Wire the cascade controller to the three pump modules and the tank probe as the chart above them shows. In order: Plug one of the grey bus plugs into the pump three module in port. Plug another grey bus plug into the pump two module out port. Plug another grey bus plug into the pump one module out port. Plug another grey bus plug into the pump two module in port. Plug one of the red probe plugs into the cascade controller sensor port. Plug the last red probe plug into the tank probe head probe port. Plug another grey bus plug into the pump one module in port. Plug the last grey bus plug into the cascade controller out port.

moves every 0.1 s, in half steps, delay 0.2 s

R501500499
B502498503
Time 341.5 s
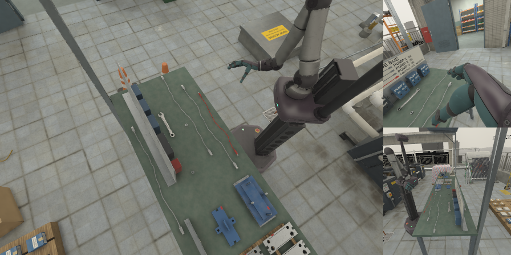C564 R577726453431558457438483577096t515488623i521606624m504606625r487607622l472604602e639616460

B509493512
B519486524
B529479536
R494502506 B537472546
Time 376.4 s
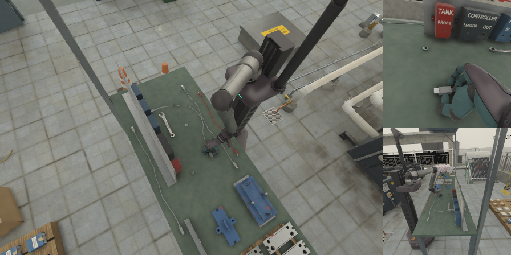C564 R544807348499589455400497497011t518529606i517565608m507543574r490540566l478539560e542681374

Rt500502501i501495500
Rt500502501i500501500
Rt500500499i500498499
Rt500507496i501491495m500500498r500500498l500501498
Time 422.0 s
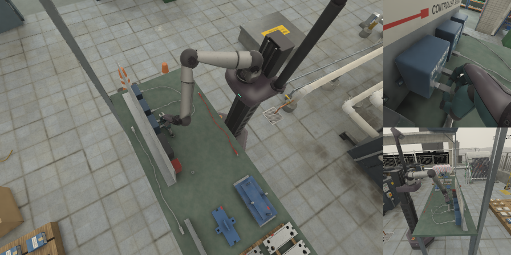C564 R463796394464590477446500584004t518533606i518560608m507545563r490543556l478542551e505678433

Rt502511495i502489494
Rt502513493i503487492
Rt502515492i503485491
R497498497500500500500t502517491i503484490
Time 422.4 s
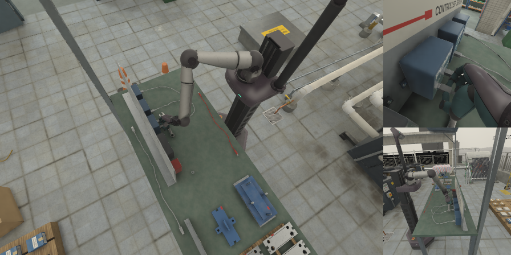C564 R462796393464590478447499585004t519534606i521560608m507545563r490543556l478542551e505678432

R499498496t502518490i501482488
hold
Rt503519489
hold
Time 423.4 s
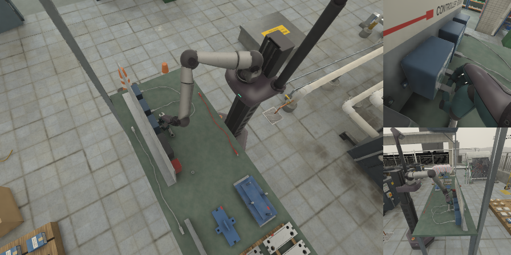C564 R462796393464590478447499585004t519534606i519560608m507545563r490543556l478542551e505678432

R518500510501516501500t500497501i499503500
R530502518503520503500t500498500
R530504518501520504500e499516496
R518502513501520504500i500501500m500499504r500498503l500498503
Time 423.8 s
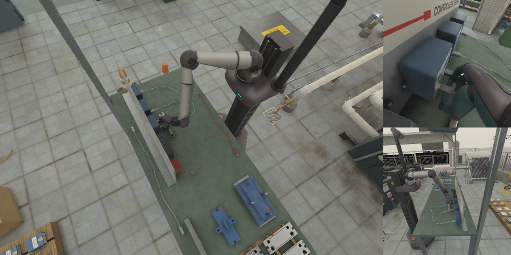C564 R463796394462590480452499588008t519531607i518562608m507545563r490543556l478542551e505679431

Rt499501500m500498507r500497504l500499503
R503500503500508500500m500498507r500498506l501498506
R501498501500504500500m500500506r500500504l501499503
Rt499505500i500495500m499500505r500500506l501498505
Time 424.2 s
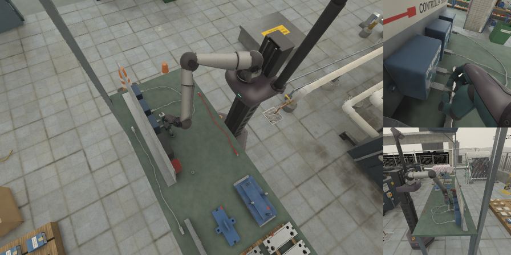C564 R465796396459590485460497592008t518530607i518563608m507544568r490541559l478541553e505681430

Rl500499504
Ri501494500m500500502
Rt500502500i501494500
Ri500494500
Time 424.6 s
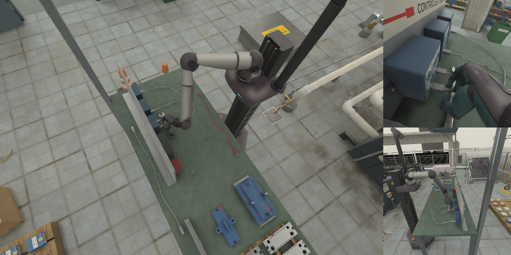C564 R465796396459590485461497592001t517535607i518559608m506543574r490540566l479539559e505681430

Rt500502500i500494499
Rt501500499i501497498
Rt501505497i501494496m500500498r500500498l501501498
Rt501509495i502490494m500500497r500500497
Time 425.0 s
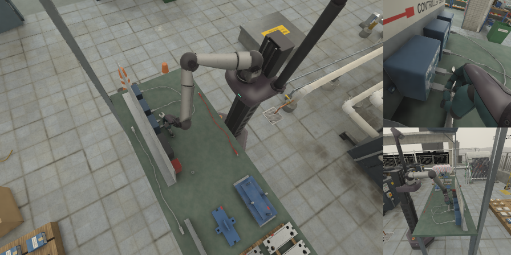C564 R466796396459590485461497592000t517536607i519554609m507543574r490540566l478539560e505681430

Ri502490494m500500497r500500497l501500497
Rt501509495m500500497r500500497l501500497
R500498500m500500497r500500497
R499498499m500500497r500500497l500500498
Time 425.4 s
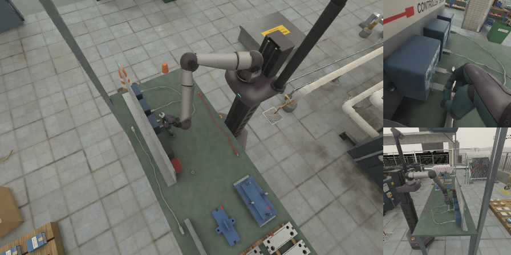C564 R466796396459590485461497592000t518536606i520552608m507543571r490540563l479539557e505681430

R494498497m500500497r500500497l500500498
R492496494
R489494492m500500497r500501497l500501498
R486494489
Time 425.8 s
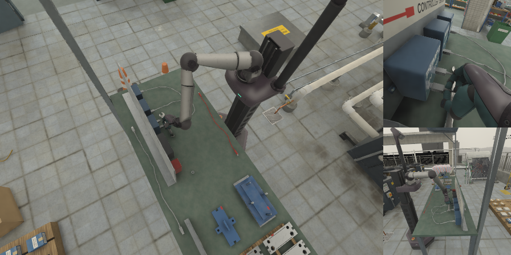C564 R465796396459590486462497592000t517537605i519553608m507544567r490540559l479540554e505681430

R483494486m500500497l500501498
R479494484m500501498r499501498
R479494487
R480494492
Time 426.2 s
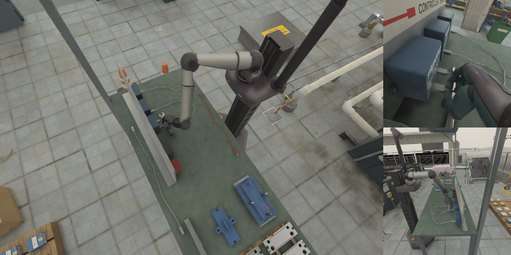C564 R465796395459590486462497592000t517537605i519553608m507544564r490541557l479541552e505682430

Rm500501499r500502499l500501499
hold
R489494494
R496494499
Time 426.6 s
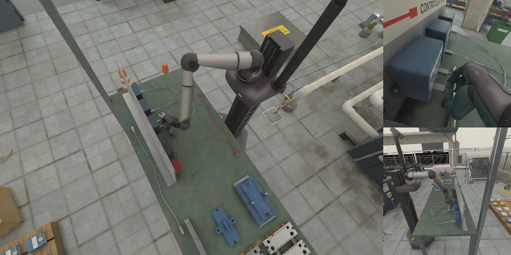C564 R464796395459590486462497592000t516537605i519553608m507545563r490543555l478542551e505682430

R501496501
R507496504
R507496504
hold
hold
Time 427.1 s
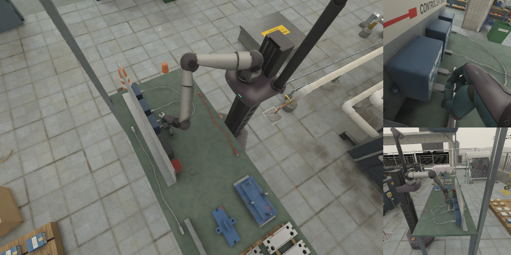C564 R464796395459590485461497592000t517537605i519553608m507545563r490543555l478542551e505681430

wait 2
Rt501505497i501495496m500499503r500499502l500499501
Rt500498501i499505499m500498507r500498507l501498505
Rt500493502i498511500m500499507l500499506
Rt500492502i498511500m500499508r500498507l501498507
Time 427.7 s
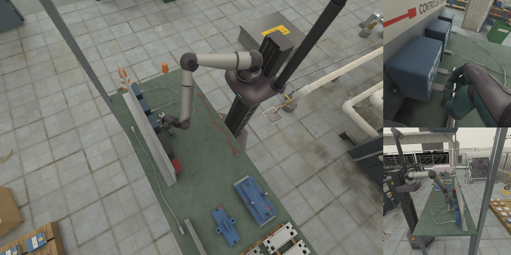C564 R465796395459590485461497592000t517536606i519554608m507544566r490542558l478541552e505681430

Rt500494500r500499505
Rt500498499r500499503
Rl500500501
R503496503
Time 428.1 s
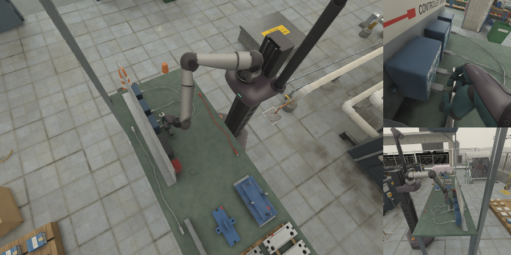C564 R465796395459590485461497592010t517529607i518565608m507543573r490540565l479539559e505681430

R508484506
R516470510500502500500i500499500
R533456521500512500500
R549448535500524500500
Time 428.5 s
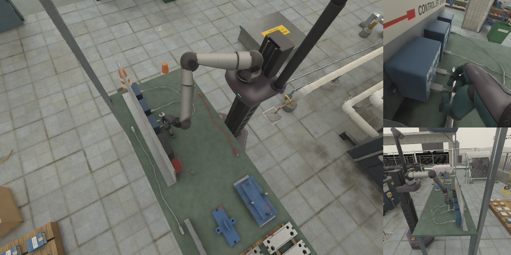C564 R466794396459590485461497592010t517529606i517565608m507543574r490540566l479539560e505679431

R569458558500532500500
R585474576500536500500
R595488589500538500500e497488540
R599496596500540500500
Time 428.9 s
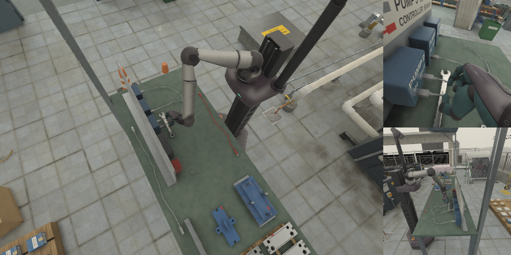C564 R475788403457590491475497597009t517529606i518564608m507543574r490540566l479539560e506673434

R600498598500540500500
R599502599501540499500t500499500i500502500
R600504600501540499500
R599508599501542499500i500501500
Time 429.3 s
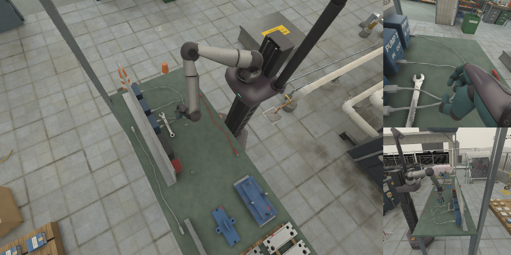C564 R490787418456590500496498600010t517529606i518565608m507543574r490540566l479539560e505672440

R602512599501544499500e494518551
R600514598500546500500e496524552
R600518598500546500500e497532554
R599522596500546500500e497530559
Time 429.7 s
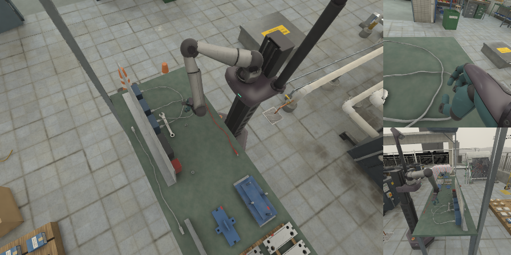C564 R507789435458590512521497598011t517528606i518566608m507543574r490540566l479539560e505674447

R599524596501548499500e500536559
R598526595501548499500e501534566
R595528592501546499500e504536566
R589526586500542500500e507532566
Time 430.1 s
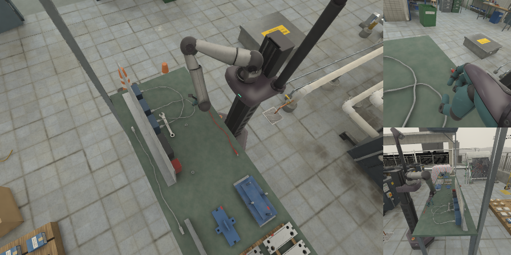C564 R521793449462590521542497591011t517528606i518566608m507543574r490540566l479539560e505679457

R574522571500536500500e508526559
R557514554500526500500
R535508533500516500500
hold
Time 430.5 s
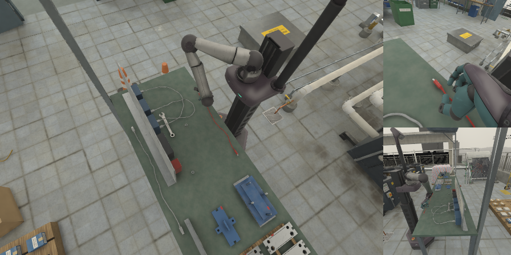C564 R534797462467590529561497579011t517528606i518566608m507543574r490540566l479539560e506684466

R508502508500504500500
R504500504
hold
hold
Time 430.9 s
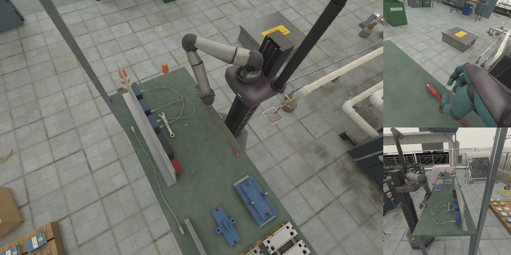C564 R535797463468590529563497578011t517528606i518566608m507543574r490540566l479539560e506684468

R489512511
R476524518
R469536525
R469544525
R477544520
